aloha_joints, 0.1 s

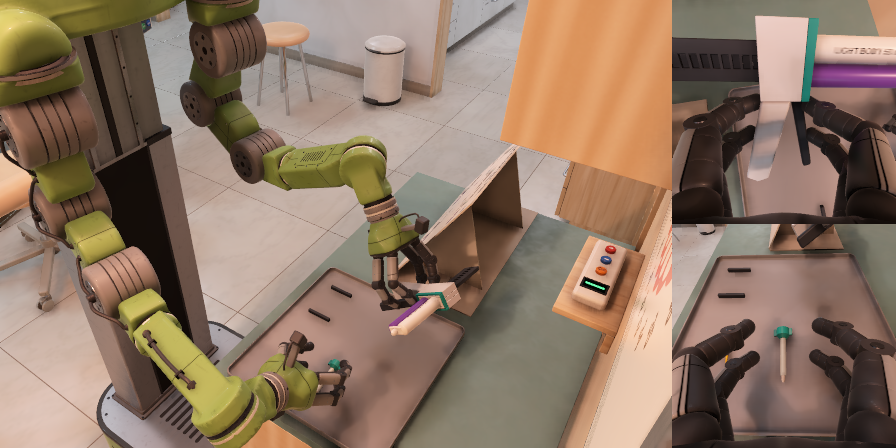R joints 14 -10 63 42 107 -133 45, 500 -92 822, -1 85 -53, 100 1 0, 54, tips 19 -35 147, 18 35 146, -18 35 147, -18 -35 146. L joints -10 -31 80 68 157 96 -120, 575 90 883, 57 -19 -80, -22 -97 8, 34, tips 18 22 145, 18 -27 147, -18 -36 147, -18 30 145. Torso joints 620. Base. Camera 850 -582 1597, -43 66 -61, 83 55 0
[-0.166, -0.533, 1.390, 1.184, 2.733, 1.673, -2.089, 0.27, 0.018, 0.022, 0.145, 0.018, -0.027, 0.147, -0.018, -0.036, 0.147, -0.018, 0.030, 0.145, 0.250, -0.170, 1.094, 0.726, 1.874, -2.323, 0.784, 0.43, 0.019, -0.035, 0.147, 0.018, 0.035, 0.146, -0.018, 0.035, 0.147, -0.018, -0.035, 0.146, 0.620, 0.000, 0.000, 0.000]

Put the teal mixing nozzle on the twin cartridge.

[-0.166, -0.534, 1.390, 1.186, 2.735, 1.672, -2.088, 0.15, 0.018, -0.003, 0.133, 0.018, 0.015, 0.126, -0.019, 0.009, 0.128, -0.019, -0.008, 0.129, 0.246, -0.171, 1.092, 0.730, 1.867, -2.316, 0.781, 0.43, 0.019, -0.036, 0.146, 0.018, 0.035, 0.146, -0.018, 0.035, 0.147, -0.018, -0.035, 0.146, 0.620, 0.000, 0.000, 0.000]
